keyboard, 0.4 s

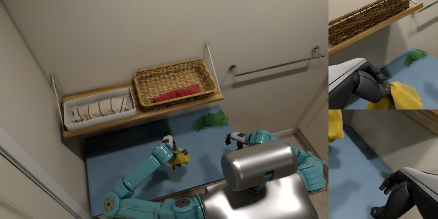R 329 1197 662, -11 99 -6, -56 -1 83, 44, tips 15 17 124, 21 76 125, 4 76 125. L 14 1073 584, 30 95 7, 20 0 -98, 0, tips 16 -42 123, 21 -57 125, 5 -55 124. Base. Camera 1386, -3 79 61, 100 3 0

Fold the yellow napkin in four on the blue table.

R> a15 r16 w5 k6 e1 j9 L> a1 r14
